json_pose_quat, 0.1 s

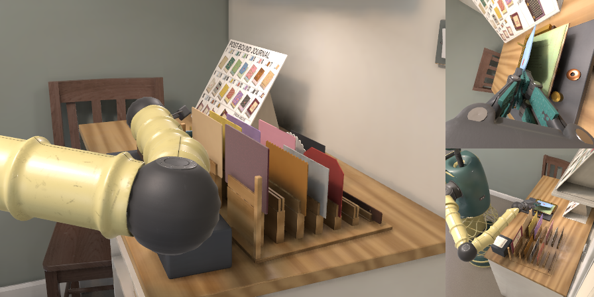R 576 255 91, 18 89 -43, 7 -45 -89, 1. Base. Camera 505 -993 463, 17 93 -31, 98 -18 0
{"arm": {"position": [0.576, 0.255, 0.091], "rotation": [0.526, -0.845, 0.017, -0.097], "gripper": 0.001}, "base": [0.000, 0.000, 0.000]}

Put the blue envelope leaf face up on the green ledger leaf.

{"arm": {"position": [0.575, 0.254, 0.091], "rotation": [0.527, -0.845, 0.013, -0.095], "gripper": 0.011}}
